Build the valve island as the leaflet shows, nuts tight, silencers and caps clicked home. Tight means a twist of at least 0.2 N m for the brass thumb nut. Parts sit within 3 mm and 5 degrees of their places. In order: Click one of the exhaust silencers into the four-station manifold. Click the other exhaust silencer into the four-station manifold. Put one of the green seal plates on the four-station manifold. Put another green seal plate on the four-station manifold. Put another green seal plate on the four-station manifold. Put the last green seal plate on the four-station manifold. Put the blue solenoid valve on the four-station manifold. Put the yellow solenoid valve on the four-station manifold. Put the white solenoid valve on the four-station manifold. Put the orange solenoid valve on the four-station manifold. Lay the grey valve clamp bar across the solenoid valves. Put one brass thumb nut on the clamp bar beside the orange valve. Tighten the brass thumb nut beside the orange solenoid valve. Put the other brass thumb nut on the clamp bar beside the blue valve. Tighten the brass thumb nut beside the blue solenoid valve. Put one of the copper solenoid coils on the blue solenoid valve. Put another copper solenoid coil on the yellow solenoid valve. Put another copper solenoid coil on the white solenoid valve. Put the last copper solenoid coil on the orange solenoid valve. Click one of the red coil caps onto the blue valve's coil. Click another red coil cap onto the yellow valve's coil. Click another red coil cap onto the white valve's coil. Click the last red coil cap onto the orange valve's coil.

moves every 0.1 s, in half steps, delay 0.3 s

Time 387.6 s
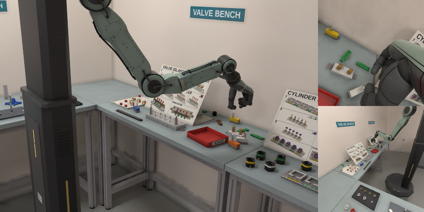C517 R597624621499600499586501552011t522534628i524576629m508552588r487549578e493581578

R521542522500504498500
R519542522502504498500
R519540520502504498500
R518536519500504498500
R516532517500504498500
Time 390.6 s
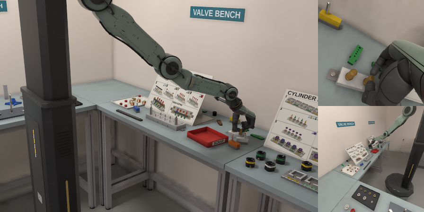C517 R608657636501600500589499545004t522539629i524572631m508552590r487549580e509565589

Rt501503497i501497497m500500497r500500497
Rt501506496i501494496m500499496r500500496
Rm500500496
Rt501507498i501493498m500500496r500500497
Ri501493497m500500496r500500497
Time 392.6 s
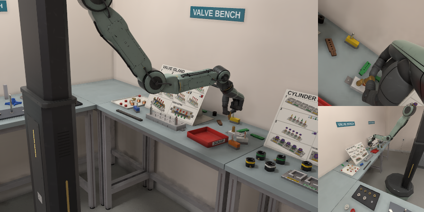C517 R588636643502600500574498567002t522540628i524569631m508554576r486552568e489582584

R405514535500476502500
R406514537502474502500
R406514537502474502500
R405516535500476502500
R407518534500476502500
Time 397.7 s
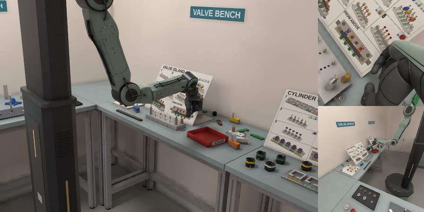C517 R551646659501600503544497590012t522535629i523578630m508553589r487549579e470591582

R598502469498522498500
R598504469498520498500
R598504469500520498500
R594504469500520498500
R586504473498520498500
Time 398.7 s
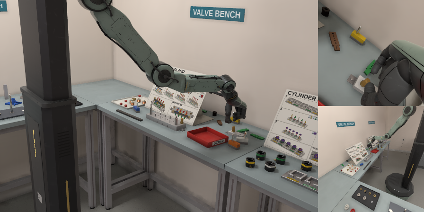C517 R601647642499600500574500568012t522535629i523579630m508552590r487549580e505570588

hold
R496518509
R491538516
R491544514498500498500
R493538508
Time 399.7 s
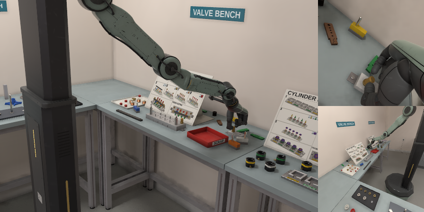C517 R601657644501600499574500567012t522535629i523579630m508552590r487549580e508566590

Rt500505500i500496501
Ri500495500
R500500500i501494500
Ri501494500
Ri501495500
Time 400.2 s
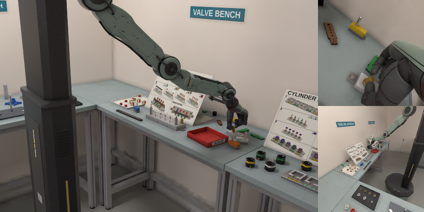C517 R601657644501600499575500567006t522538629i523575631m508552590r487549580e508566590

Rt500497499i500499499
Rt500500498i500498498m500500499r500500499
Rt501504497i501496497m500500496r500500496
Rt501507498i501493497
Rm500500496r500500496
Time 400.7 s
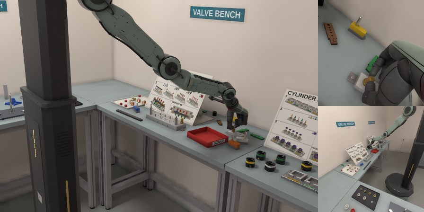C517 R601657644501600499575500567005t522537628i524570630m508552589r487549579e508566590

Ri501493498m500500496r500500497
Rt500506498m500500496r500500497
Rt500507498i501493497m500500496r500501497
Rt501507497m500500496r500501497
R500496500
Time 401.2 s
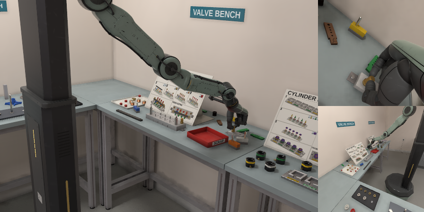C517 R601657644501600500575500567002t522539628i524568630m508553582r487549573e508566590

R500478500m500500497r500501497
R500456500
R496436501500494500500m500501498r500501498
R491426504500488500500
R481426508500486500500
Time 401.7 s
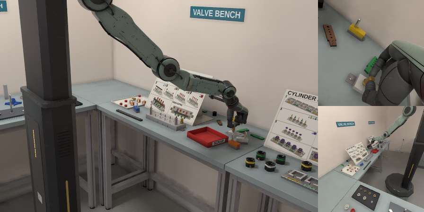C517 R601652644501600500575500567002t522540628i524568630m508553577r487550569e505569589

R462432514500486502500
R445440520500486502500
R424458527500484502500
R405480535500482502500
R398502539500482502500
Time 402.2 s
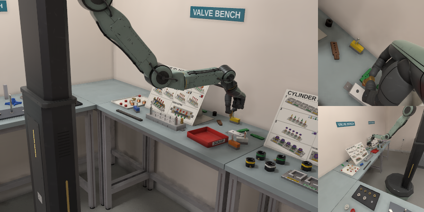C517 R593633647502600500566499575002t522540628i524568630m508554576r487551568e497577587

R396512539500482502500
R396516539500480500500
R396516541500480500500
R397518543500482502500
R398518547500482502500
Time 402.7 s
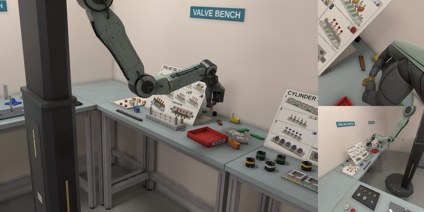C517 R566632657502600501552498585002t522540628i524568630m508554576r487551568e479587585

R402516550500482502500
R406516555500482502500
R409518561500482502500
R412516566500482502500
R417516569502482502500
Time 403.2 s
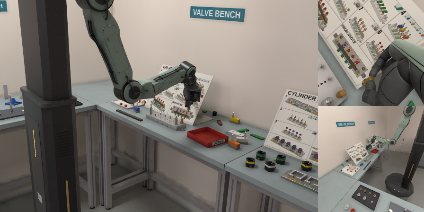C517 R538636670502600501537498593002t522540628i524568630m508554576r487551568e466592585

R418516573502482500500
R420516573502482500500
R420518573502482502500
R423522570502482502500
R430524564502484502500
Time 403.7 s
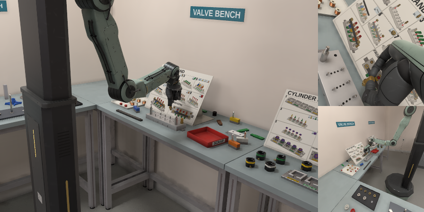C517 R515641690502600501521498598002t522540628i524568630m508554576r487551568e461592590

R447530548502488502500
R468532530502490500500
R486520513
hold
hold
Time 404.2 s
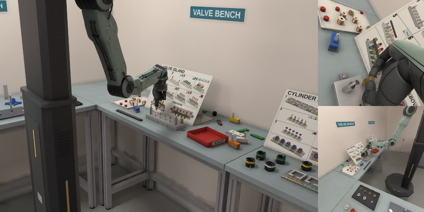C517 R499649705502600502507498600002t522540628i524568630m508554576r487551568e459590598

hold
R502502498504500501500
R502506498506500501500
R499508496504500501500
R500508498
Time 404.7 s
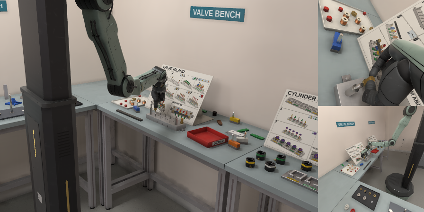C517 R498649705502600504506496600002t522540628i524568630m508554576r487551568e459590597

R500508500
R500510502
R500510500
R500510500
R500508500
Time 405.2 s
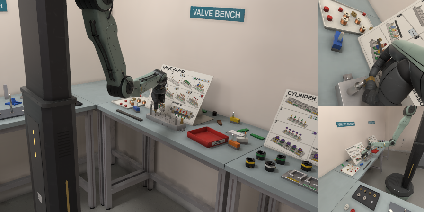C517 R498652705501600506506494600002t522540628i524568630m508554576r487551568e459590597

R500504500
hold
hold
R500506500t501510496i502489494r500501500
R500512500t501512495i502487493
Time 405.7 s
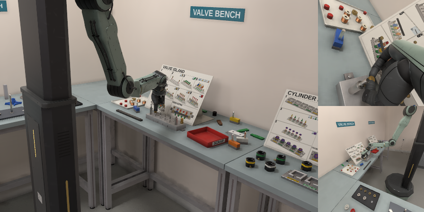C517 R498654705501600506507494600002t522540628i524568630m508554576r487551568e459590597

R500516498t501513495
R500522498
R500522498i503487493
hold
hold
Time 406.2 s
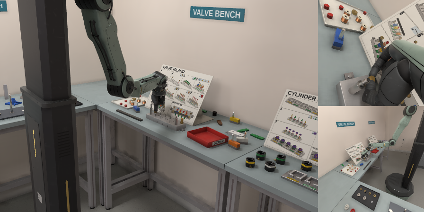C517 R498655705501600506507494600002t522540628i525568630m508554576r487552568e459590597

hold
R497502497t503510497i500490495
R498494498t501503499i500497499
R498492498t500499500i499500500
R500490500i500500499
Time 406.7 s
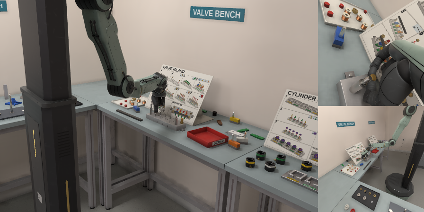C517 R498656705501600506507494600001t521540628i528568630m508554576r487552568e459590597

R500492500t500499499i500501499
R500494500t500499499
Rt500497500i500503500
Rt501494500i499509500m500499504r500499503
Ri498508500m500499508r500499506
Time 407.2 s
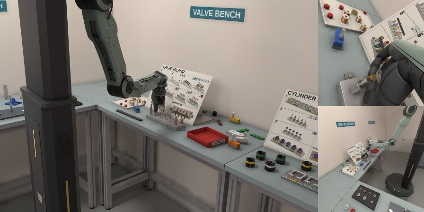C517 R498654705501600506507494600005t520538628i527570630m508554576r487552568e459590597

Rt502499500i498504500m500498509r500499506
R500496500498500500500t501502501i497501501m500500507r500499506
R500482500494500501500m500500505r500498505
R500470500490500502500i499500500r500498504
R500478500492500502500r500499503
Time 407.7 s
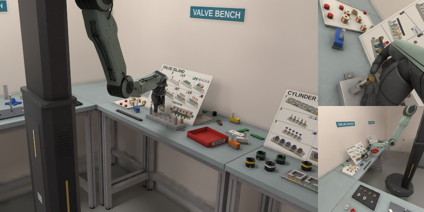C517 R498654705501600505507495600012t522534628i525578630m508552586r487550575e459590597

R498494500496500501500
Rm500501501
hold
Rt501501500i500498500
Rt500505500i500495500
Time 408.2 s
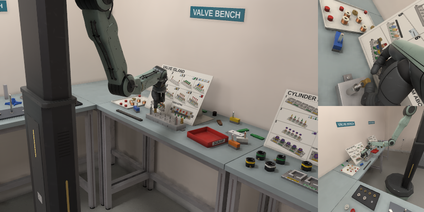C517 R498650705500600500507500600011t522535629i524578630m508552589r487548580e459589599

hold
Ri501495500
Ri500495500
Rt500501500i500495500
Rt500502500i500495500
Rt500504500i500495500
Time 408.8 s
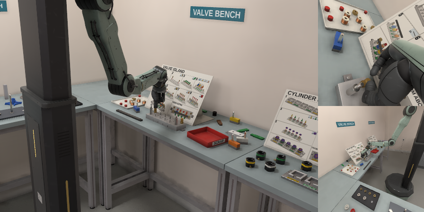C517 R498650705500600500507500600004t522540629i524572631m508553590r487548580e459589599

Rt500504500i500495500
Rt500505500i500496500
Rt500505500i500498500
R500506500t500505500
R500514500t500500499i500499499
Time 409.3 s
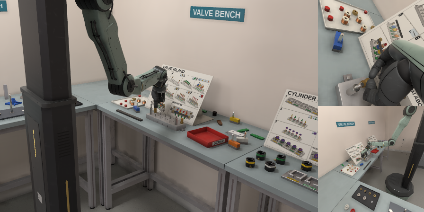C517 R498650705500600500507500600000t522544629i525564631m508553590r487548580e459589599

R500516500t501502498i501497498m500500498r500500498
R500518498t501503498i501496498m500500496r500500497
R500520498t501505498i501495498r500500496
R499522496t501506498i501495498m500500496r500500496
R499524496m500500496r500500497
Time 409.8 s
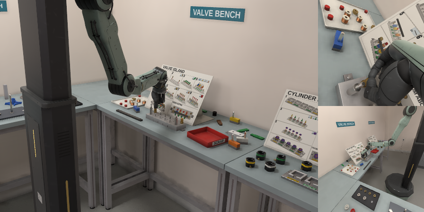C517 R498651705500600500507500600000t522547628i526562630m508553588r487548579e460589599

R499520496m500500496r500500497
R499512496m500500496r500501497
R497502497m500500496r500501497
R497494497m500500496r500501497
R500486498m500500497r500501497
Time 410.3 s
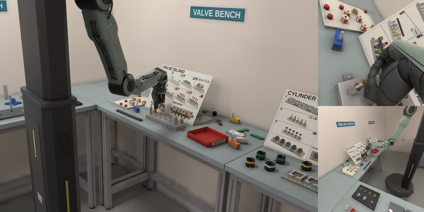C517 R498652705500600501507499600000t522548627i526562629m508553582r487549573e460589599

Rt501505498i500495498m500501497
R500494498r500501498
Rr500502499
hold
R500498500
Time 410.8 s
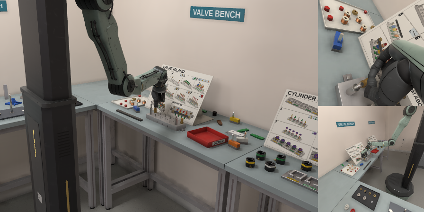C517 R498650705500600500507500600000t522548628i525562630m508554576r487550568e459589599

R501484494500504500500t501500499i500501499m500500502r500499503
R503470485500510500500t500490500i498512500m500499508r500497508
R504464462500520500500t500485500i498519501m500497510r500499508
R508466441500530500500t500485501i498517501m500499510r500498508
R509470430500534500500t500492501i499509500m499500507
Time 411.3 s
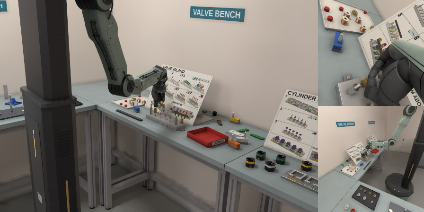C517 R498647704500600500509500600000t522547628i525563630m508554577r487551570e459590597

R511472426498536500500r500499503
R511474426498536500500
R511474426498536500500
R513476426498536500500
R513474426498536498500
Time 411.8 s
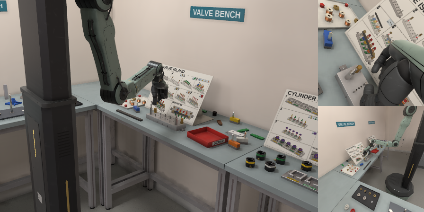C517 R500638687500600501538499593017t522531629i523582630m507552590r487548579e450596582

R510474424498536498500
R510476424498536500500
R511476426498536500500
R511474426498536500500
R511476426498536500500
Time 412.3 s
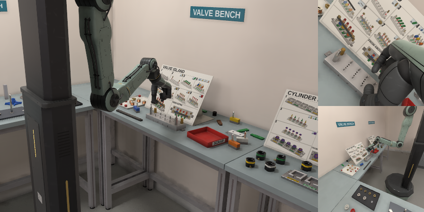C517 R503631666500600501567499575017t522531629i523582630m507552590r487549580e443598568

R511476426496536501500
R511474426496534501500
R511474426498536500500
R512476424498536500500
R512476424498536500500
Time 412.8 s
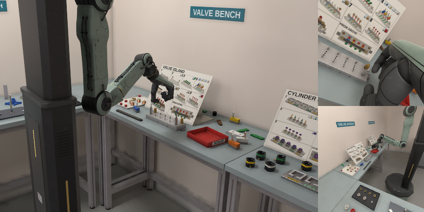C517 R506623646500600501588500548017t522531629i523582630m507552590r487549580e437598559

R511474426498536500500
R511474426498536498500
R511476426496536499500
R511476426496536501500
R511474426498536500500
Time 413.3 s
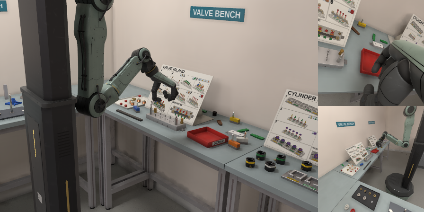C517 R509616625500600501599500516017t522531629i523582630m507552590r487549580e433598554

R511476426498534500500
R508478435498532500500
R507482447496526501500
R506490470496514501500
hold
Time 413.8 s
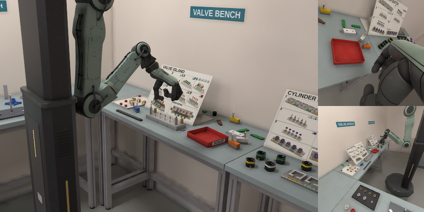C517 R511609605500600501598500483017t522531629i523582630m507552590r487549580e430597553

R500500500498502500500
hold
hold
hold
B500500503
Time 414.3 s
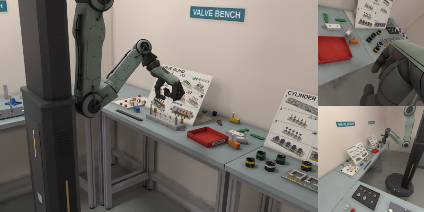C517 R512607600500600500596500473017t522531629i523582630m507552590r487549580e431597554

B500500508
B501500514
R500500500 B501500520
B501500525
B502500530
B502500535
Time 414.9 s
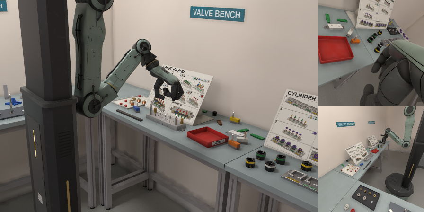C517 R511607602500600500597500476017t522531629i523582630m507552590r487549580e431597554

B502500540
B503500544
B503500548
B503500552
B503500556
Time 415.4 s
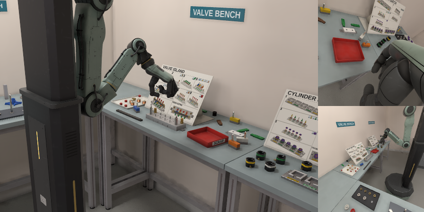C517 R504607614500600500599500489017t522531629i523582630m507552590r487549580e431597556

R498500500500498500500 B503500560
B503500562
B504500564
B504500566
B504500567
